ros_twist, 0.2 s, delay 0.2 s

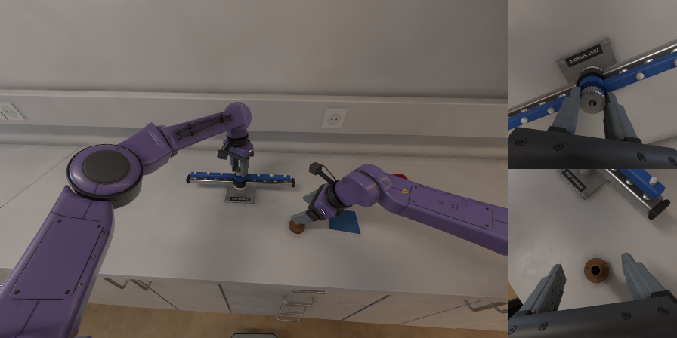R 463 -147 107, 30 44 -85, 83 -56 0, 80. L 623 58 121, 0 0 -100, 59 81 0, 35. Base. Camera 134 0 573, 74 1 -67, 1 -100 0

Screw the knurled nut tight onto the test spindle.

right_twist: {linear: {x: 0.000, y: 0.000, z: 0.000}, angular: {x: 0.00, y: 0.00, z: 0.00}}
right_gripper: {position: 0.080}
left_twist: {linear: {x: 0.000, y: 0.000, z: -0.001}, angular: {x: 0.00, y: 0.00, z: -2.23}}
left_gripper: {position: 0.000}
cmd_vel: {linear: {x: 0.000, y: 0.000}, angular: {z: 0.00}}
